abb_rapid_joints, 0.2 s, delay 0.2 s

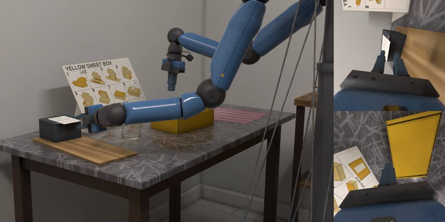R joints -24 43 64 0 -102 -69, 633 35 909, 7 4 -100, -100 -5 -8, 0. L joints 47 16 68 74 -48 5, 601 533 845, 96 -3 -28, -28 2 -96, 26. Torso joints 654. Base. Camera -893 1571 1271, 70 -69 -21, -70 -71 1
T_ROB_R: MoveAbsJ [-24.2,42.6,64.1,0.4,-101.8,-68.6], vmax, fine, tool0;
T_ROB_R: g_MoveTo 0.0;
T_ROB_L: MoveAbsJ [46.6,15.7,67.9,74.2,-48.3,4.9], vmax, fine, tool0;
T_ROB_L: g_MoveTo 25.7;
Set_torso [653.9];
Set_base [0.0,0.0,0.0];

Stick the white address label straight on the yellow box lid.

T_ROB_R: MoveAbsJ [-24.4,42.7,64.0,0.0,-102.0,-68.5], vmax, fine, tool0;
T_ROB_R: g_MoveTo 0.1;
T_ROB_L: MoveAbsJ [46.0,16.4,66.6,74.4,-46.7,5.8], vmax, fine, tool0;
Set_base [0.1,0.0,0.0];
